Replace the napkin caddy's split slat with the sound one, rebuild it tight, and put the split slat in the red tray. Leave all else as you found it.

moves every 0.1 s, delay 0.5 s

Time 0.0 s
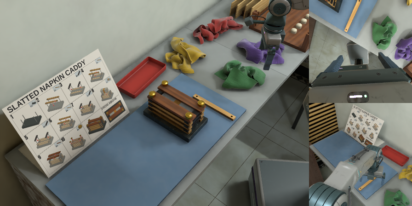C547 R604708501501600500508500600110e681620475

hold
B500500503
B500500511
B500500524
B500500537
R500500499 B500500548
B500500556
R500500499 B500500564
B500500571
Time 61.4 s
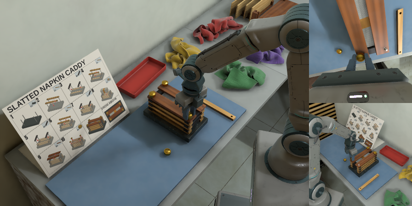C547 R533740458500600500571500570025e591624428

R500499500501443501500
R500499500501443501500
R500499500501443501500
R500499499501443500500
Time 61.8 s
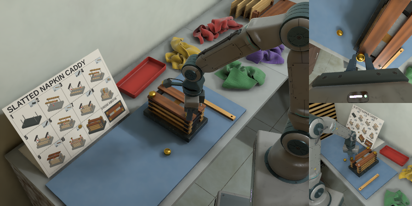C547 R533740458500600500496500600024e592624430

R500499499501443501500
R500499499500443501500
R501499499500443501500
R501499499500447501500
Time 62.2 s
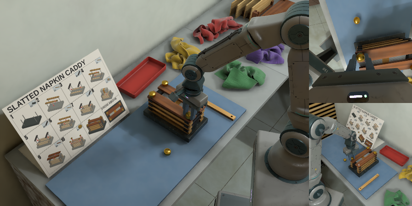C547 R533740458500600500423500564024e593624431

R501499499500466501500
hold
hold
hold
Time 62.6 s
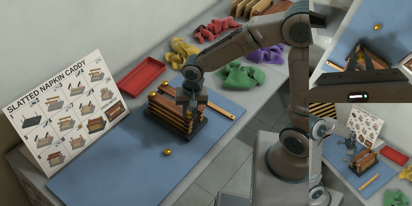C547 R533740458500600500401500486024e594624433

R501499499500504500511
R501499499500511500500
R500499500500530500500
R500500501499547500500
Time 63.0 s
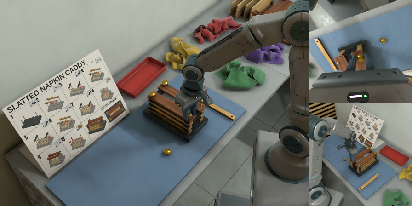C547 R533740458500600500421500439024e594624434

R500500500499555500500
R500500500499557500500
R500500500500557500500
R500500500500557500500
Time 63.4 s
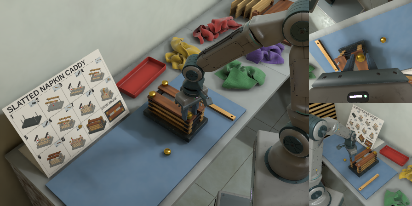C547 R533740457500600500414500449035e594624434

R500500499499557500500
R500500500499557500500
R500500501500557499500
R500500500500557499500
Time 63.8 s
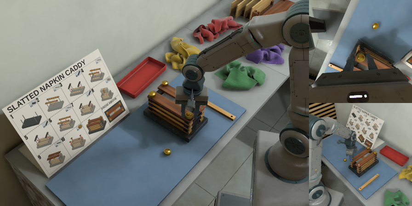C547 R533740458500600500401500516035e594624432

R500500500499557500500
R500500500499557500500
R500500500500556500500
R500500500500556500500
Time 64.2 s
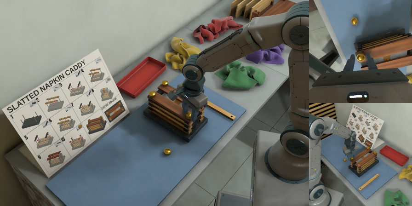C547 R533740458500600500455500589035e593624430

R500500500500557500500
R500500500499557500500
R500500500499557500500
R500500500500557500500
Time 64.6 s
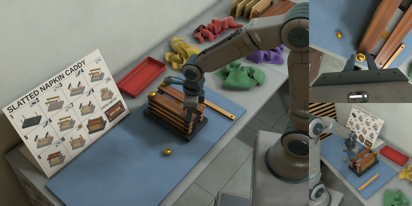C547 R533740458500600500536500593035e592624428

R500500500500557500500
R500500500500557500500
R500500500500557500500
R500500500500557500500e500500499
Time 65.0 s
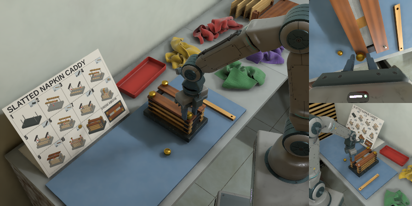C547 R533740458500600500589500546035e591624427

R500500500500557500500
R500500501500557501500
R500500499500556501500
R500500499499553500500
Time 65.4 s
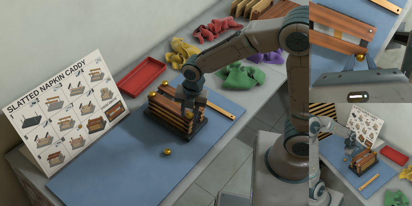C547 R533740458500600500593500464035e590624425

R500500500499534500500
hold
hold
hold
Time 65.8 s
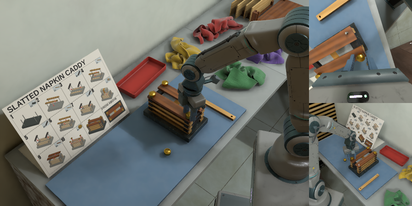C547 R533740458500600500536500407035e589624424

R500500500500496500465
R500500500500489500500
R500500500501471500500
R500500500501454500500
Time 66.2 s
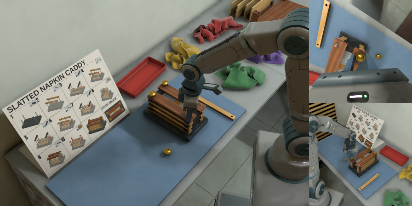C547 R533740458500600500486500401035e589624423

R500500500500445500500
R500500500500443500500
R500500500501443500500
R500500500501443500500
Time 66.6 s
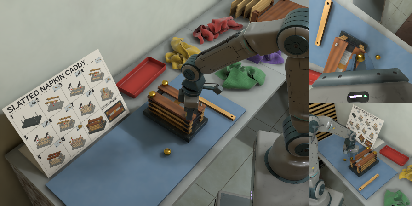C547 R533740457500600500499500400024e589624423

R500500500500443500500
R500500500500443500500
R501500500500443500500
R501500500501443500500
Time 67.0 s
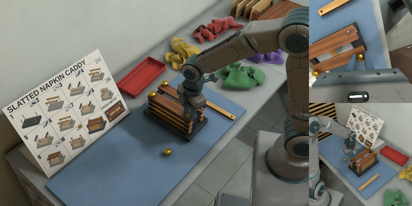C547 R533740458500600500563500422024e590624425

R501500500501443500500
R501500500500443500500
R501500499500443500500
R501500500501443500500
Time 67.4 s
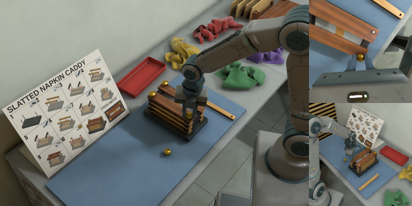C547 R533740458500600500600500505024e591624427

R501500500501443500500
R501500500501443500500
R501500500501443500500
R501499500501443500500
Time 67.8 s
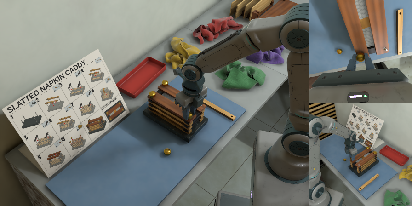C547 R533740458500600500563500577024e592624428

R501499500501443500500
R501499500501444500500
R501499500501443500500
R501499500501443501500
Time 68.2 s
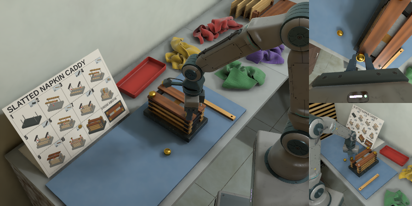C547 R532740458500600500496500600024e592624430

R501499500501443501500
R501499500501443501500
R500499500501443501500
R500499500501447501500
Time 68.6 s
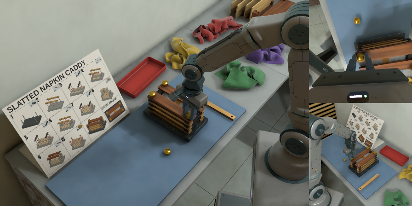C547 R533740458500600499423501564024e593624431

R500499500500466500500
R500499500500487500500
hold
hold
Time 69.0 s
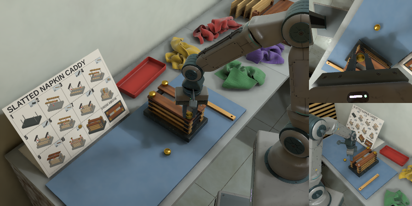C547 R533740458500600500401500486024e594624433

hold
hold
hold
hold
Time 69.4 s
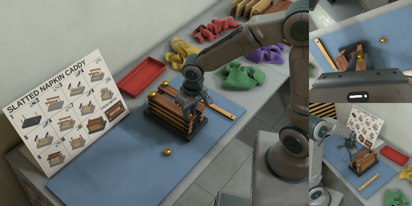C547 R533740458500600500421500439024e595624434

hold
R500498500500504500511
R500499500500511500500
R500499500500527500500
R500500500500543500500
R500500500500551500500
R501500500499553500500
R501500500499553500500
R500500500500552500500
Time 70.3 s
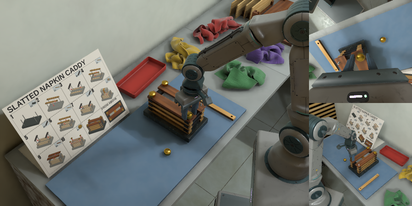C547 R533740458500600500416500445035e595624434

R500500500500552500500
R500500500500553500500
R500500500499553500500
R500500500499553500500
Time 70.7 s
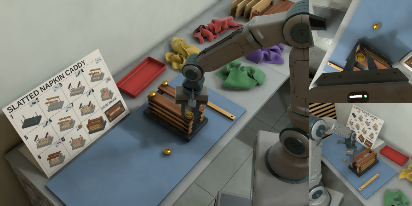C547 R533740457500600500401500511035e594624432

R500500500499553500500
R500500500500553499500
R500500500500552499500
R500500500500552500500
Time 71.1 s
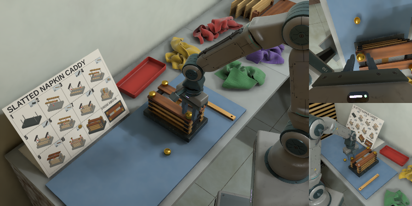C547 R533740457500600500444500583035e593624430

R500500500499553500500
R500500500499553500500
R500500500500553500500
R500500500500552500500
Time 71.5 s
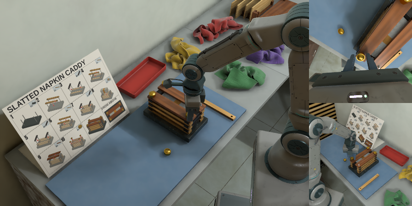C547 R533740457500600500518500598035e592624428

R500500500500552500500
R500500501500553500500
R500500500500553500500
R500500500500553501500
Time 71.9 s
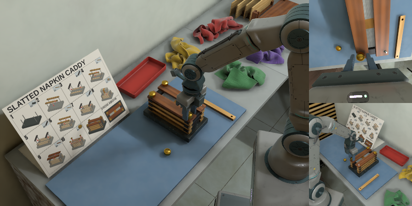C547 R533740457500600500576500565035e591624427

R500500500500552501500
R500500500499549500500
R500500500499531500500
R500500500500512500500
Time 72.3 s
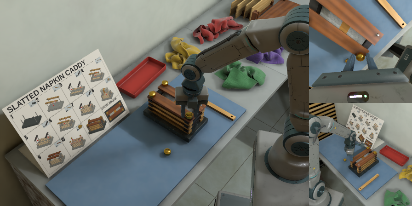C547 R533740458500600500599500484035e590624425

hold
hold
hold
hold
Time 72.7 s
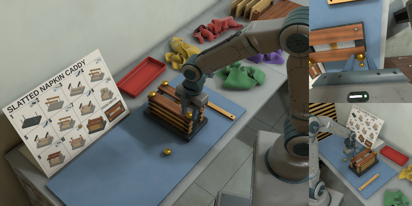C547 R533740457500600500568500427035e590624424

hold
R500501500
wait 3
R500500501500496500465
R500500501500489500500
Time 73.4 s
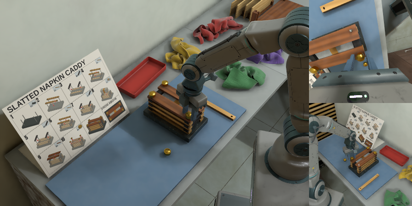C547 R533740457500600500560500420035e590624424

R500500500500472500500
R500499500500455500500
R500499500500447500500
R500499500501445500500
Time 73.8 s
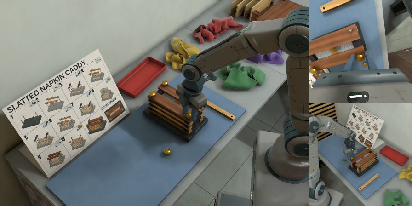C547 R533740458500600500562500422030e590624424

R500499500501444500500
R501499500500445500500
R501499500500445500500
R501499500501445500500
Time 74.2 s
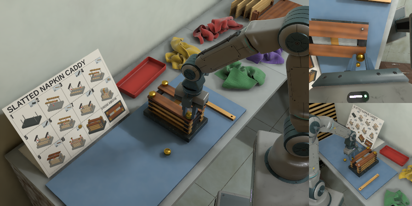C547 R533740458500600500591500458024e590624425

R501499500501445500500
R501498500500445500500
R501498500500444500500
R501498500501444500500
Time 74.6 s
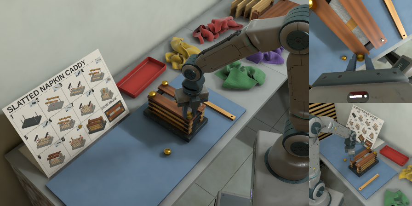C547 R533740458500600500593500536024e591624426

R501498500501445500500
R501498500501445500500
R501498500501445500500
R501498500501445500500
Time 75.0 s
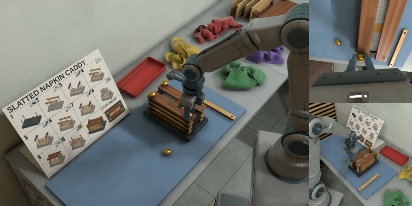C547 R532740458500600500538501593024e592624428

R501498500501445500500
R501497500501444500500
R500498500501444500500
R500499500500445500500
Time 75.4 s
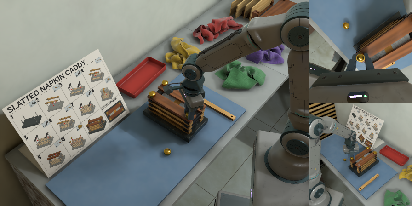C547 R532740458500600499459500591024e592624429

R500500500500445500500
R500500500500445501500
R500500500500445501500e504500508
R500499500500449500500
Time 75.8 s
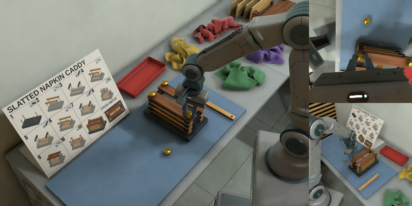C547 R533739458500600500405500532024e594624431

R500499500500467500500
hold
hold
hold
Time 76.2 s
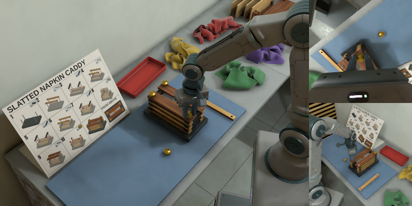C547 R533739458500600500411500454024e594624432

R500500500500500500500
hold
R500498500
R500489500500502500500
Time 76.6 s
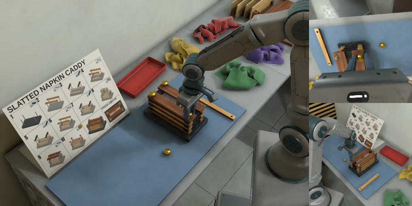C547 R533739457500600500436500424024e595624435

R500480498500506500500
R496479485500524500500
R492485471500543500500
R489496463500552499500
R489507460499554499500
R490517462499555500500
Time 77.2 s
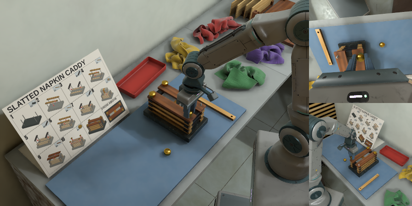C547 R533735457500600500433500426024e598623432

R491524466499556500500
R492531472499555500500
R494536477499555500500
R496540483499555500500
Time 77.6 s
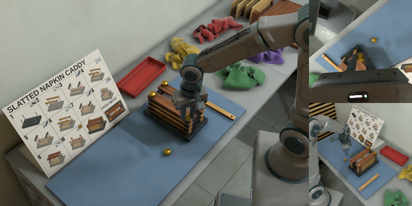C547 R528732443500600500401500486024e597622427

R497541488499555500500
R498542493500554500500
R499539497500549500500
R500531498500533500500
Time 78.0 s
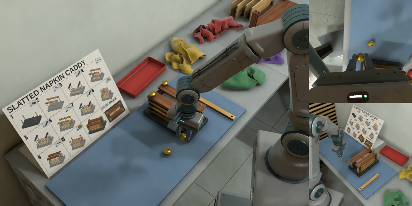C547 R525743432500600500416500554024e590624427

R500521500500516500500
R500510500
R500503500
hold
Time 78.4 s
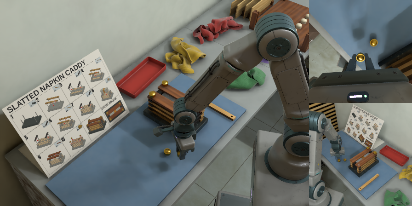C547 R524762427500600500487500599024e572631426

hold
R501501500500500500518
hold
R500500500
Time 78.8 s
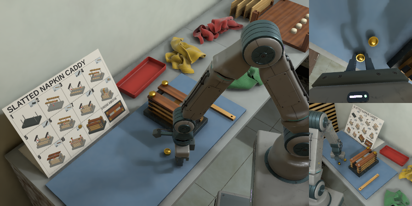C547 R524768427500600500501500600024e568633425

hold
R500493500500504500500
R500481501500512500500
R499470503500525500500
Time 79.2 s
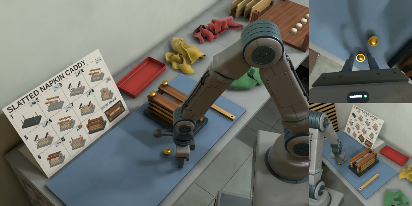C547 R524768427500600500501500600042e567634425

R497463506500540500500
R495460510500550500500
R493461515499553500500
R491464520499553500500
R489468525500553499500
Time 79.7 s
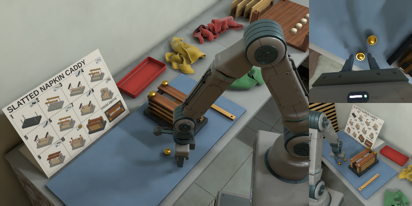C547 R524765427500600500509500600042e570632424

R487473529500553499500
R485478533500553500500
R484482536500553500500
R484486537500553500500
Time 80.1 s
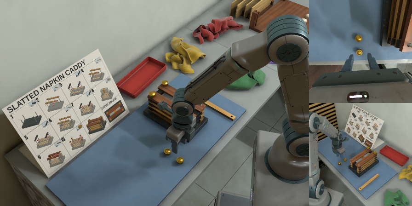C547 R522747432499600500576501566042e583626419

R483489538500553500500
R483491538500553500500e480510508
R483494539500553500500
R483496540500554500500
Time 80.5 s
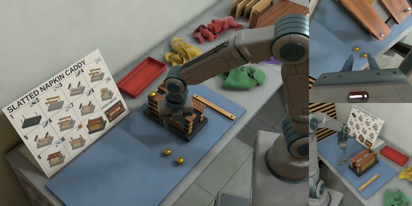C547 R516736445500600500600500493042e582626420

R482498539500554501500
R482499539500553501500
R484501537500550500500
R487505532500544500500
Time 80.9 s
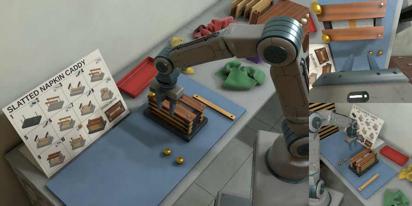C547 R510731459500600500573500432042e576629421

R491507522501531500500
R496507510501515500500
R499505502
R500504500
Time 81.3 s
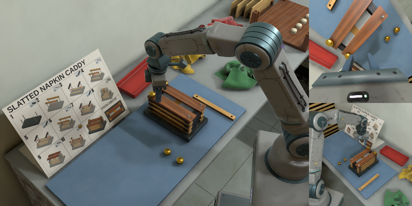C547 R503730476500600499503499400042e564636425

hold
hold
hold
hold
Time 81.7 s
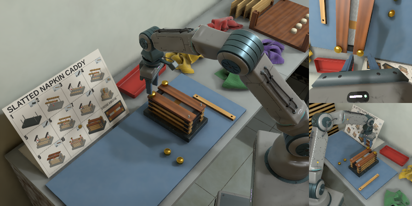C547 R499733485500600500457500410042e556642427

hold
hold
R500508500
R500516500
R500519501
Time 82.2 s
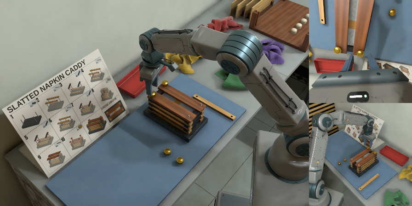C547 R499733485500600500458500409042e556643427

R501515501
R501508500
hold
hold
hold
